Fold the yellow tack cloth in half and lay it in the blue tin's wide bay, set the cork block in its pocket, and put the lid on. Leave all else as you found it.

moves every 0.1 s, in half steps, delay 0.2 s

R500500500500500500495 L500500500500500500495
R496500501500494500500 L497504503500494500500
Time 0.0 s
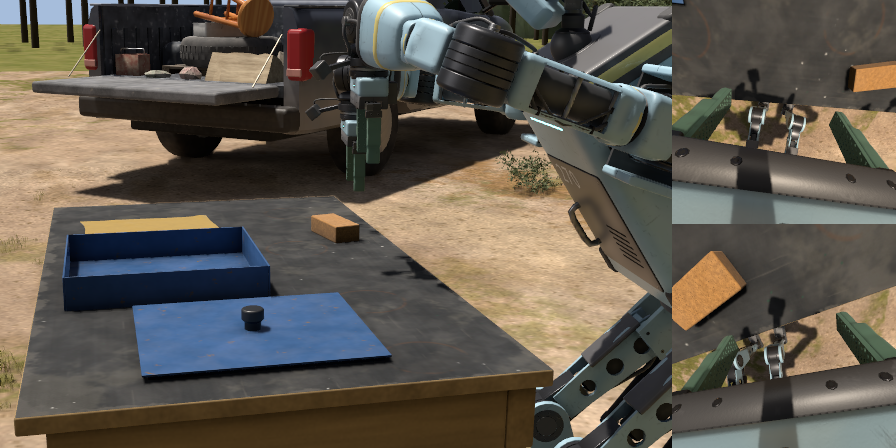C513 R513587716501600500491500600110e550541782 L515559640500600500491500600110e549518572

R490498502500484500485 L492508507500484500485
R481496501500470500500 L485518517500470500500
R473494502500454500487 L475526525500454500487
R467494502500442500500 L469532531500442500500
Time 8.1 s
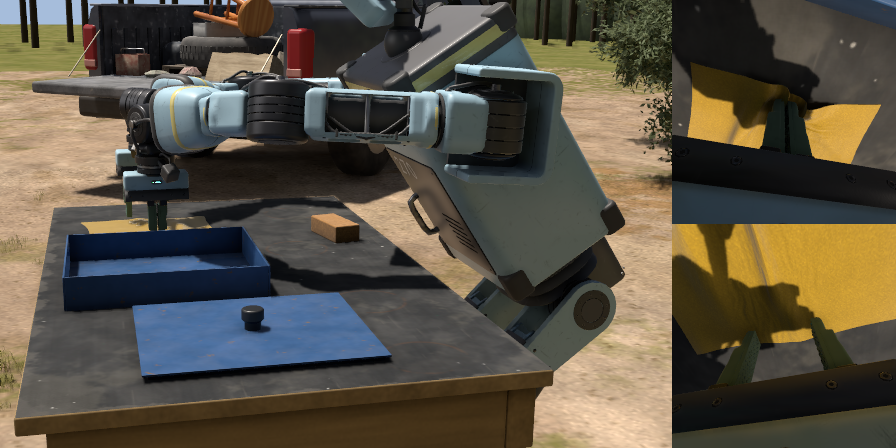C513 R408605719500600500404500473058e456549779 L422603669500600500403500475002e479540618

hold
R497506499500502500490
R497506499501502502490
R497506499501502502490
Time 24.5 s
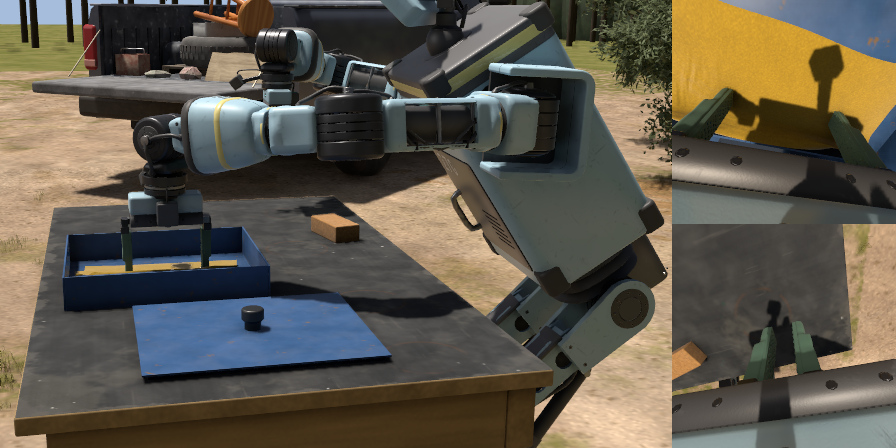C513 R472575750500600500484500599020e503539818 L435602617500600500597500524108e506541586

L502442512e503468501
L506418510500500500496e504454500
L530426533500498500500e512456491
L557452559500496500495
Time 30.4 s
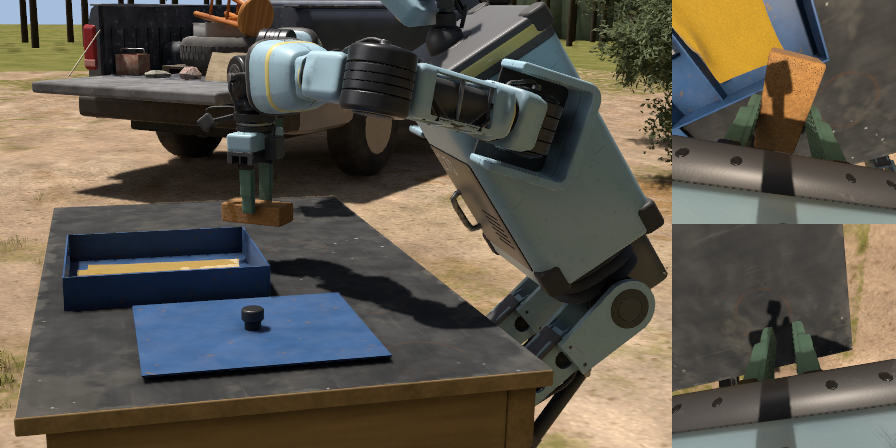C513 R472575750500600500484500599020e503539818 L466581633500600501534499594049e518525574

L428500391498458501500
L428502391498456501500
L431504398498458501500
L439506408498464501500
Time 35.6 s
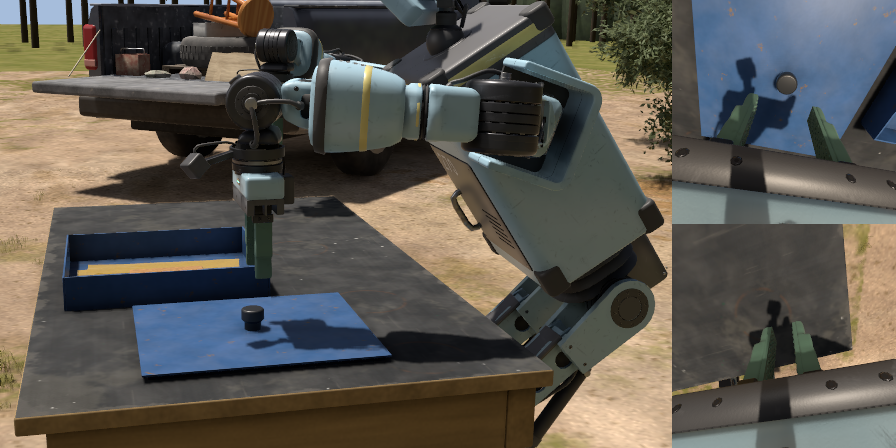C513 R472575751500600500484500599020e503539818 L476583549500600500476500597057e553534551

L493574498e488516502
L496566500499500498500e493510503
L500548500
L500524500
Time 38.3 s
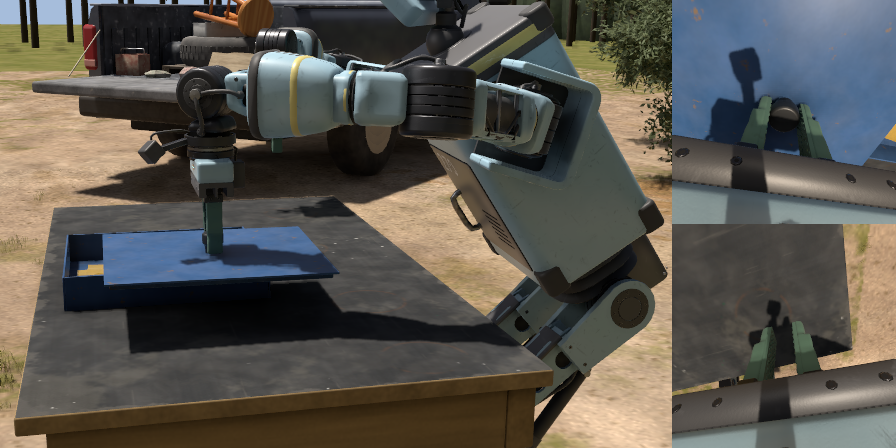C513 R472575750500600500484500599020e504539818 L456581580500600500477500597029e531529562

L448502588
L448498587
L452498583
L464500563
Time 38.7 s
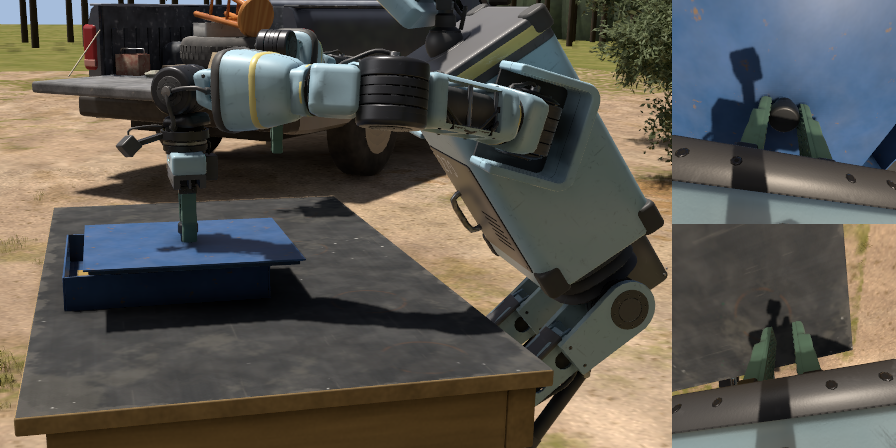C513 R472575750500600500484500599020e503540818 L444582599500600500478500597029e517528574

L477498541
L490498519
hold
hold
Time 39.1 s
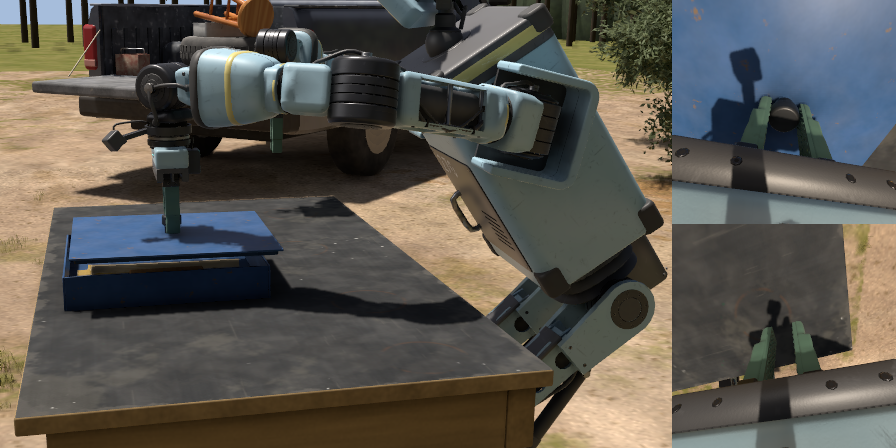C513 R472575750500600500484500599020e503540818 L438582609500600500478500597029e511529582

hold
hold
L494502511497500499500
L486506520496498495500e479494534
L486510520496500495500
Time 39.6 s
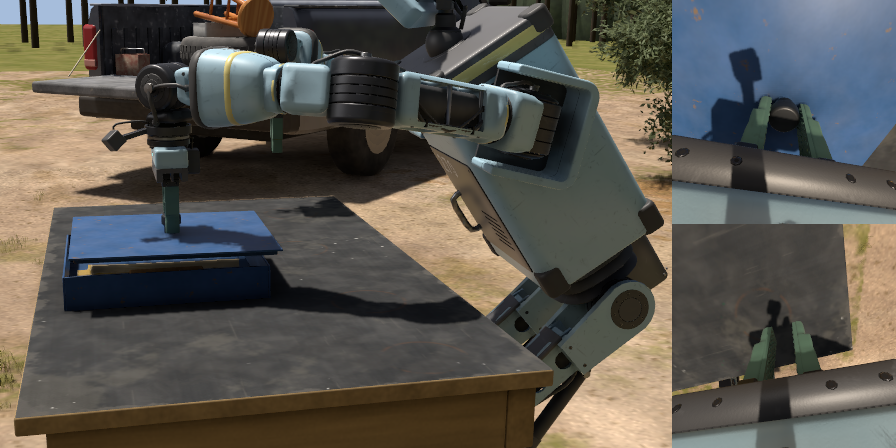C513 R472575750500600500484500599020e503540818 L438582609500600500478500597029e510529583

L489512511497500497500
L495516504
L495514504
L490508506
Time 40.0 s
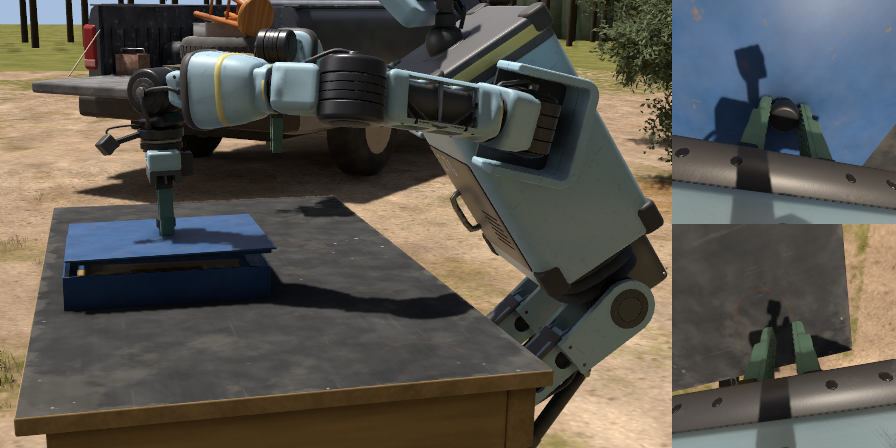C513 R472575751500600500484500599020e503539818 L436585613503600497477503597029e506529588

L485502510
L488504509501500504500
L499510503504500505500
L502512499505500507500
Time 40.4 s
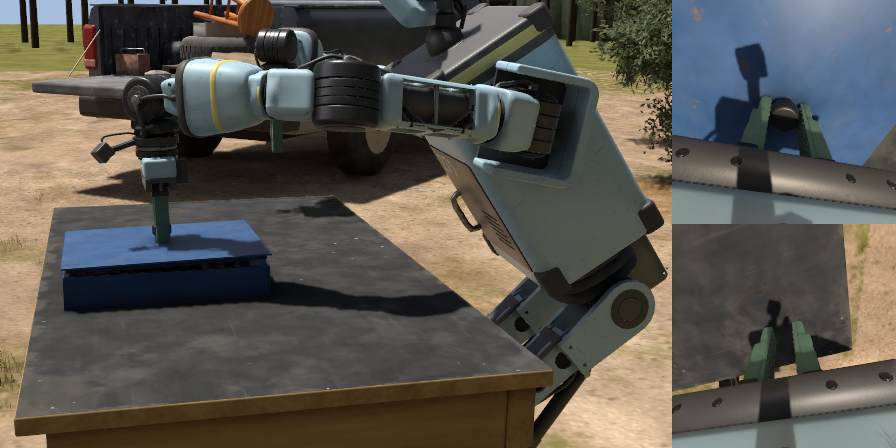C513 R472575750500600500484500599020e503539818 L433587614503600497477503597029e505531590

L504512499
L502506499
hold
hold
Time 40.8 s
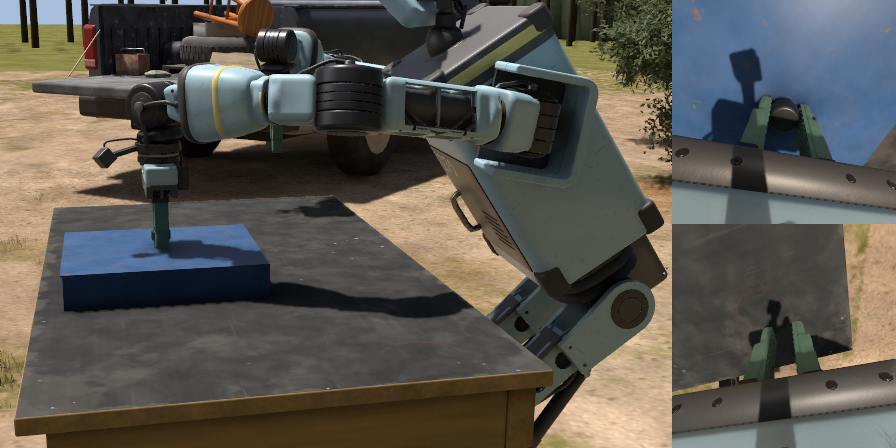C513 R472575750500600500484500599020e503539818 L433590614500600500477500597029e506532588

L502506499500500500526
hold
hold
hold
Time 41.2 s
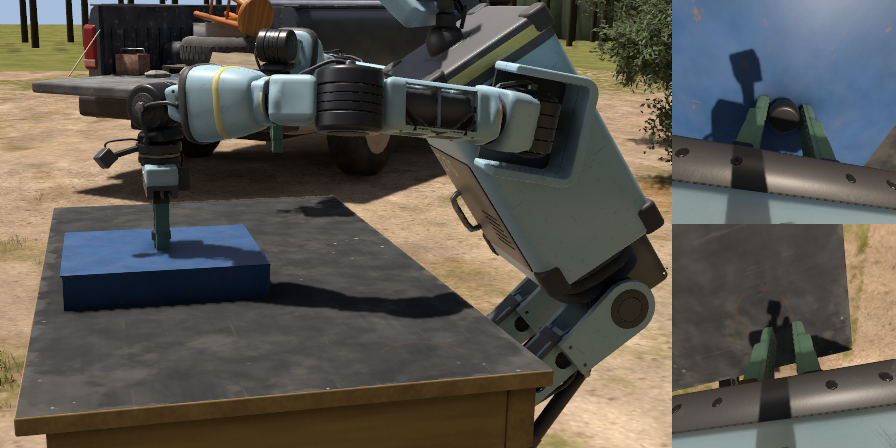C513 R472575750500600500484500599020e503539818 L434590614500600499477500597048e506532587

L500498500
L500484500
L499466498
L502444495
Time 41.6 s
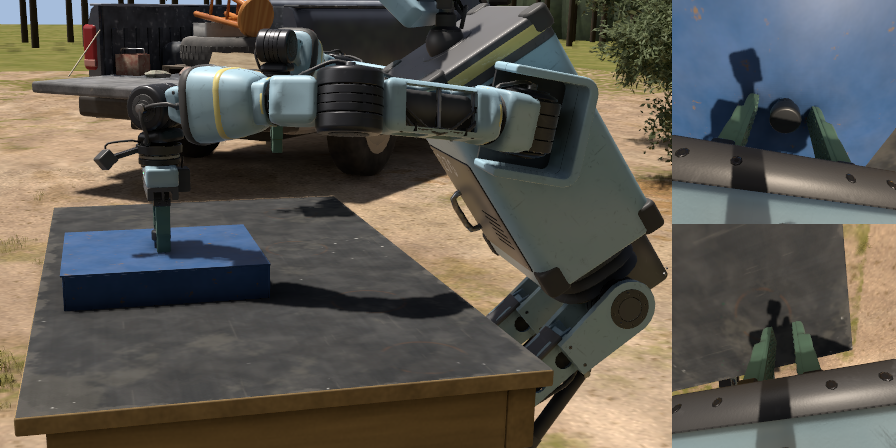C513 R472575750500600500484500599020e503539818 L434588614500600500477500597055e506532587

L505428485
L516434458e523468476
L525454432e534476459
L530468422e536486454
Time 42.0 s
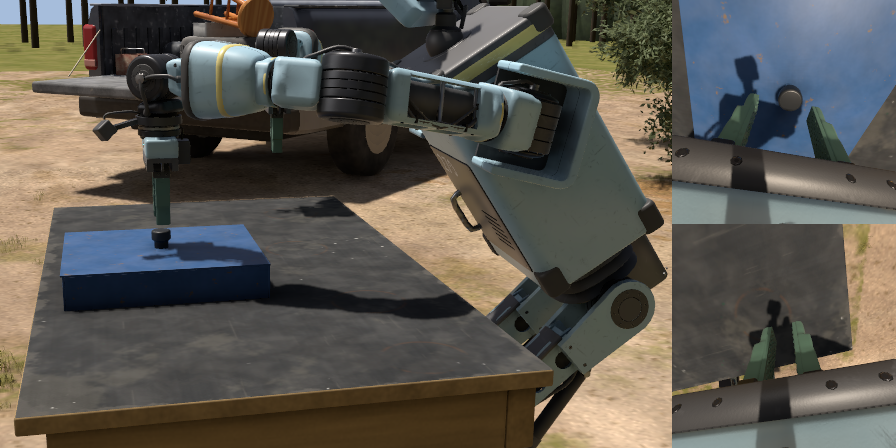C513 R472575751500600500484500599020e503539818 L435576610499600500477500597055e509526585

L528474429e534492459
L522480446e527490470
L514486465
L506494483
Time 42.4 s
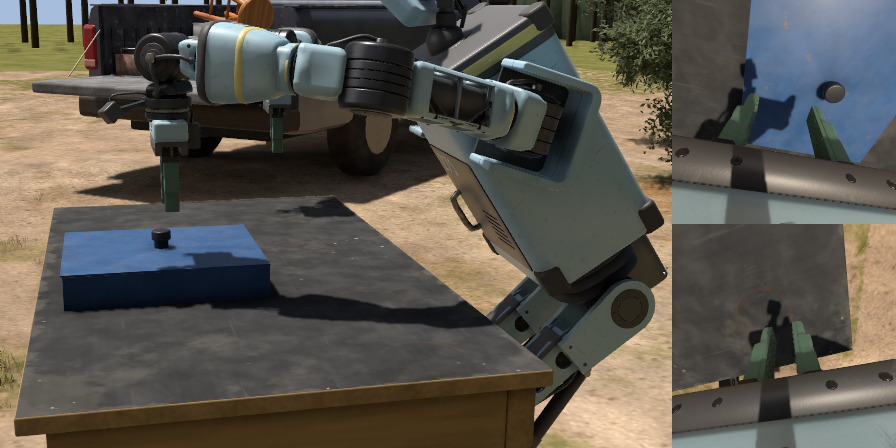C513 R472575750500600500484500599020e503539818 L441570595499600500477500597055e516523576

hold
hold
L500500500
hold
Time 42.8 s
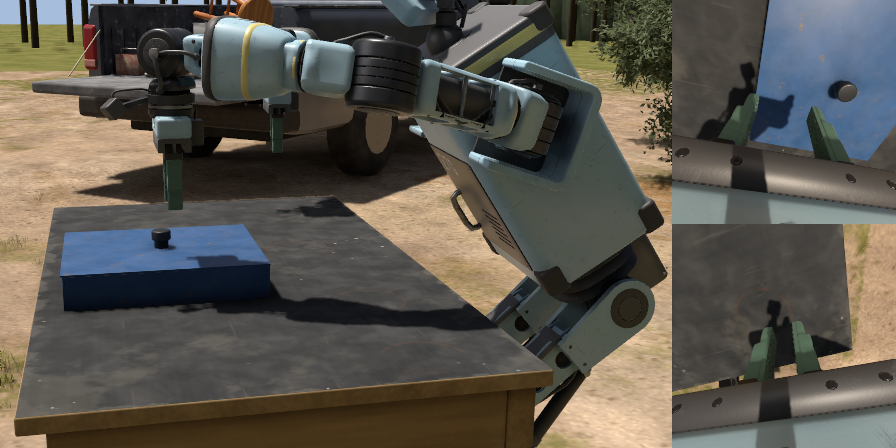C513 R472575750500600500484500599020e504539818 L442569593499600500477500597055e517523575

hold
hold
hold
hold
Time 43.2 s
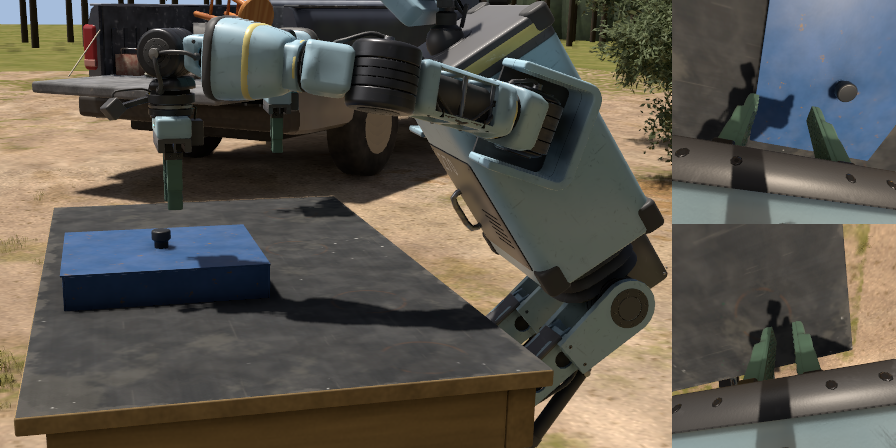C513 R472575750500600500484500599020e503539818 L442569593500600500477500597055e517523575

hold
hold
hold
hold
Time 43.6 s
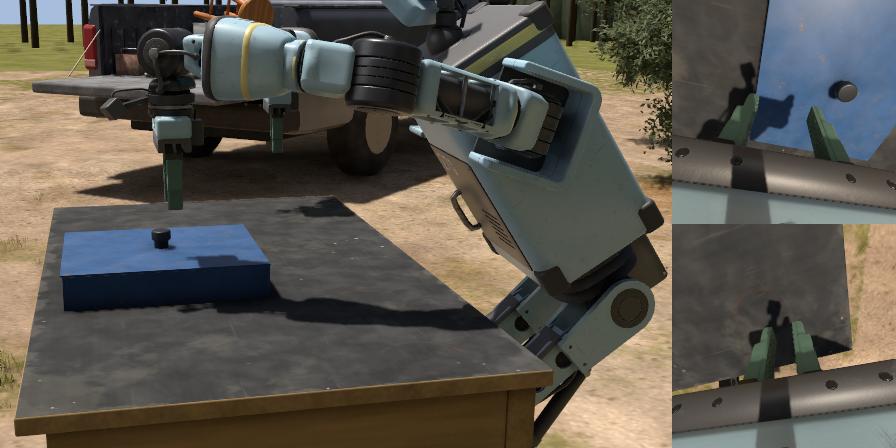C513 R472575750500600500484500599020e503539818 L442569593500600500477500597055e517523575

done
